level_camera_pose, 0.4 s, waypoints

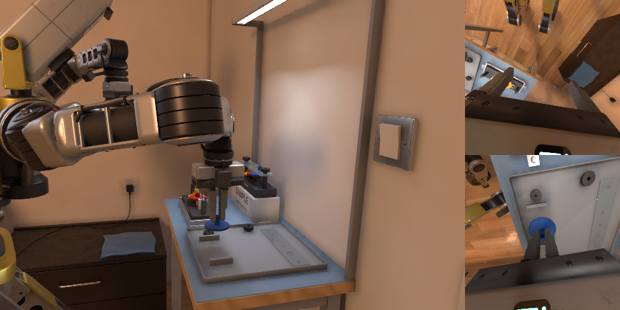R -26 282 751, 1 100 0, 93 -1 36, 11. L -340 104 1020, 0 100 0, -60 0 80, 110. Base. Camera 1168, 1 18 98, 100 -3 0
R494570438501600500593499536011 L415526505500600500440500580110 B500500500

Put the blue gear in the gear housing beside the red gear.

R489558455500600500594500534000
